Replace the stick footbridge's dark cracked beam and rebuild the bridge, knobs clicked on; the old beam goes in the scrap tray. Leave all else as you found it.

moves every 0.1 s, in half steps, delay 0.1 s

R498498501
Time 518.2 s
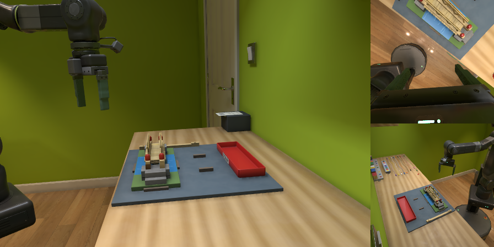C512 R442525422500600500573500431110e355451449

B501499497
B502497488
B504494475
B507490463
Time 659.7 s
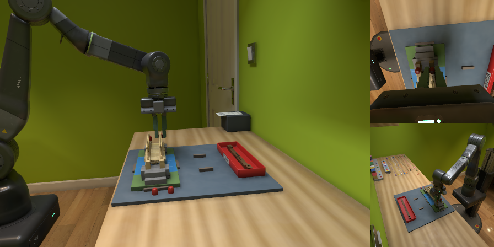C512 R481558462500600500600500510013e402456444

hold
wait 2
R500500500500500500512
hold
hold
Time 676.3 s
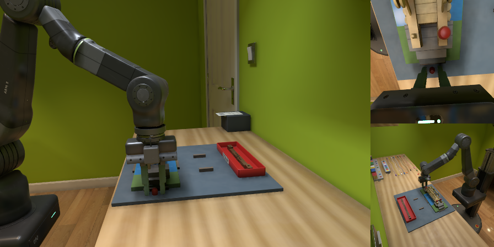C512 R482573394500600500600500510025e413459421

hold
hold
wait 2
R498478501
R497456503
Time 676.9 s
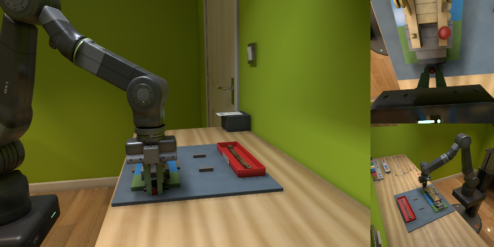C512 R482573394500600500600500510013e413459421

R494428516
R488412533
R480430560
R474464582
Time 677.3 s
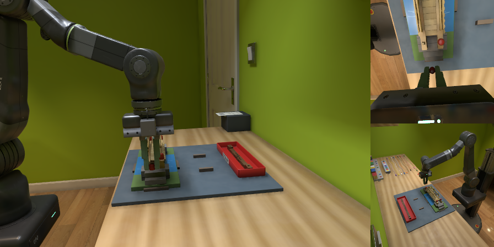C512 R480556401500600500600500510013e401454425

R477490575
R485502552
R491504525
hold
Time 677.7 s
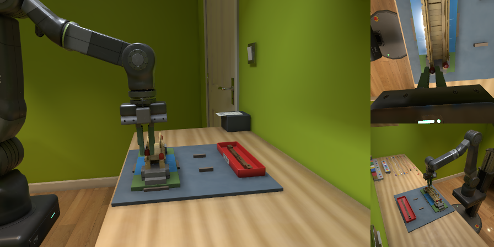C512 R476555413500600500600500510013e396453428

hold
hold
hold
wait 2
R500502500
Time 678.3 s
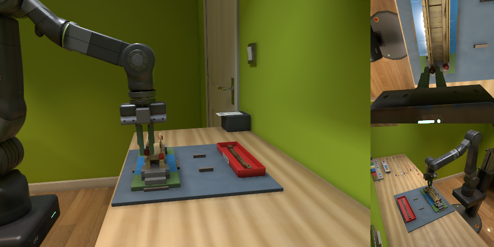C512 R476555413500600500600500510013e396453428

R500506500
R498510501
R498510501
R498510501
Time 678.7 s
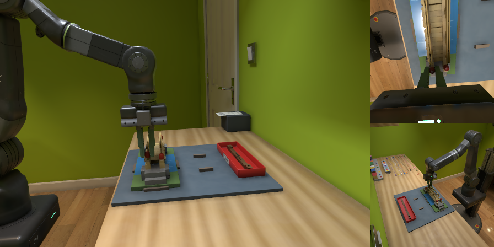C512 R476557413500600500600500510013e397453428

R498508501
R498504501
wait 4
R499502498
hold
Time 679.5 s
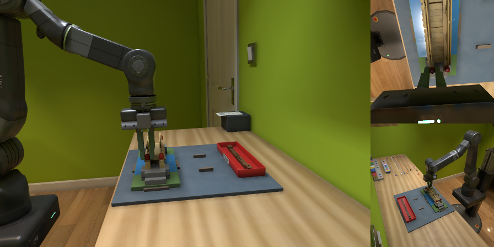C512 R476558413500600500600500510013e398453428

hold
hold
R498502501500500500512
hold
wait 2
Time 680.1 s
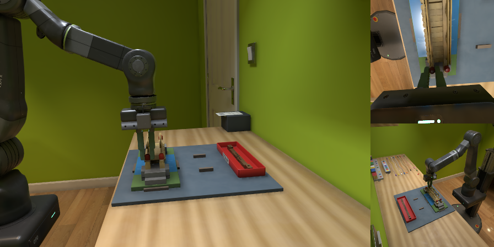C512 R476559413500600500600500510024e398453428

hold
hold
R500492500
R498482501
R498476501
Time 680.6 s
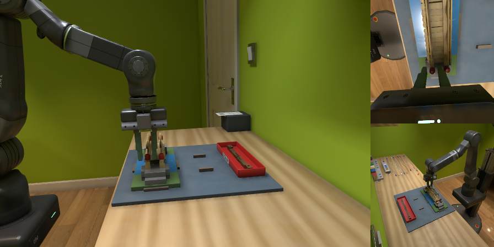C512 R477558413500600500600500510025e397453428

R498478501
R498486501
hold
hold
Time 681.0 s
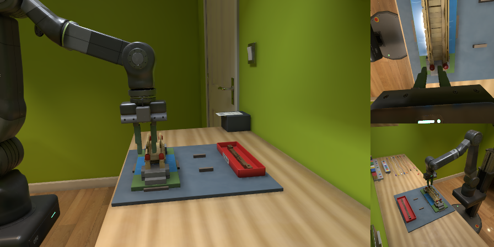C512 R476554413500600500600500510025e396453428

R499498498500500500475
hold
hold
hold
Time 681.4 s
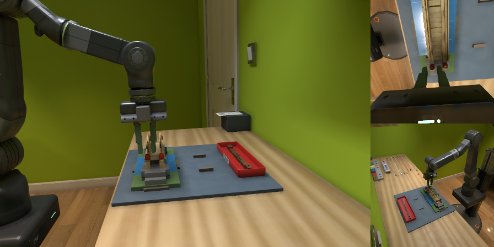C512 R477554413500600500600500510001e396453428

hold
hold
R498500501
R498504501
R498510501
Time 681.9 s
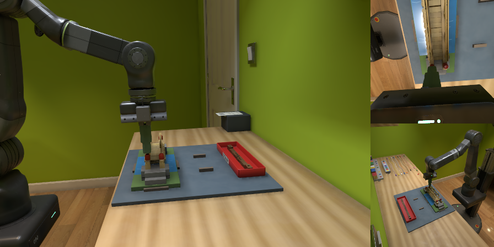C512 R476554413500600500600500510000e396453428

R498512501
R498512501
R498512501
R498514501
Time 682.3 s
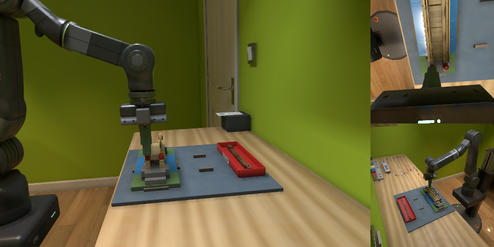C512 R476555413500600500600500510000e397453428

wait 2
R498496501
R499472503
R499434509
R500408522500500500540
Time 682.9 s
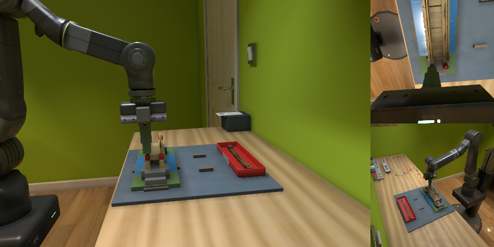C512 R477551414500600500600500510000e393452428

R504414550499500498540
R507436573500500500540
R505460569500500500540
R503478549500500500540
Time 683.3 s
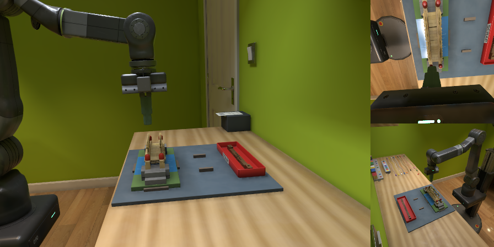C512 R478535425500600500600500510010e388451431

R501488523500500500540
R500496506500500500540
R498500501500500500540
R498500501500500500530
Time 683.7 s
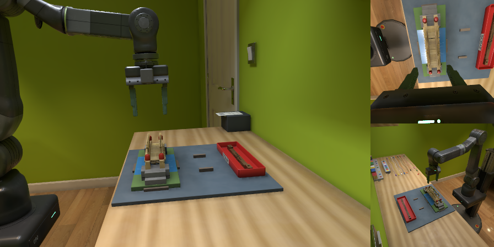C512 R478533430500600499600500510080e388451432

hold
hold
hold
hold
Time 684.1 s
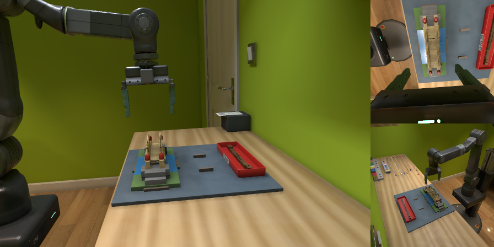C512 R478533430500600499600500510110e388451432

hold
hold
hold
hold
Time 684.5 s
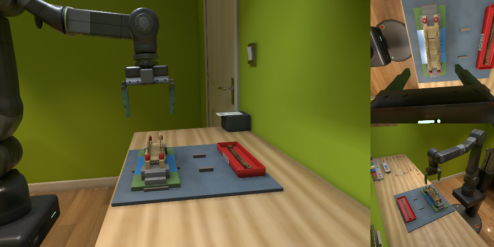C512 R478533430500600499600500510110e388451432

hold
hold
hold
hold
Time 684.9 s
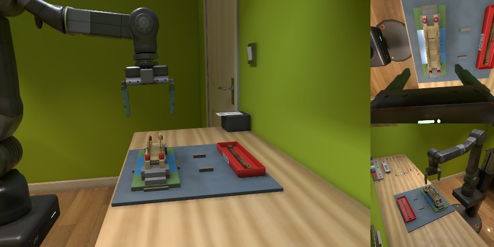C512 R478533430500600499600500510110e388451432

done
